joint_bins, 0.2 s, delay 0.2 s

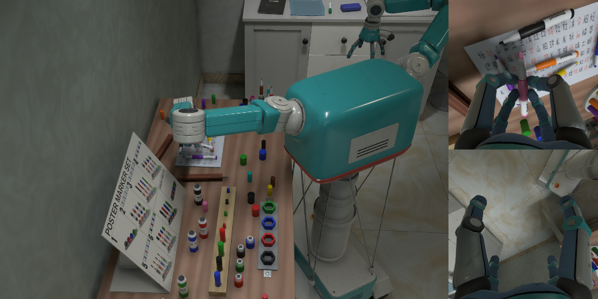R joints 137 91 -121 129 116 -78 -19, 341 -320 225, 0 0 -100, 31 95 0, 126, tips 0 -73 123, 72 0 123, 0 72 123, -72 0 123. L joints 93 117 -113 124 -80 51 17, 322 476 71, 16 -16 -97, 99 0 17, 18, tips 0 15 122, 19 0 121, 0 -16 123, -16 0 122. Torso joints 349. Base. Camera -950 879 1259, 68 -28 -68, -41 -91 -4

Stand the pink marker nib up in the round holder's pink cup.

128 128 128 128 128 128 128 255 128 128 128 128 128 128 128 128 128 128 128 128 129 122 126 125 149 102 83 8 128 128 128 128 128 128 128 128 128 128 128 128 128 128 128 128
